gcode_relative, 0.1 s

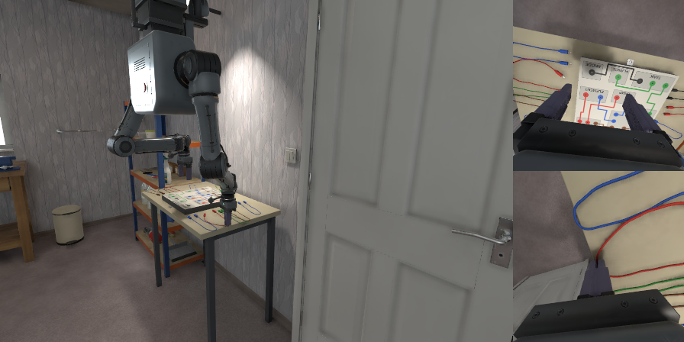R 291 -18 818, 0 0 -100, 12 99 0, 2. L 221 324 1012, 0 0 -100, 0 100 0, 94. Base. Camera -415 -1071 1355, 63 75 -20, 76 -65 2

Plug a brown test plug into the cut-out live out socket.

T1 G91 G1 X0.0 Y0.0 Z0.0 A0.0 B0.0 C0.0 S0.1
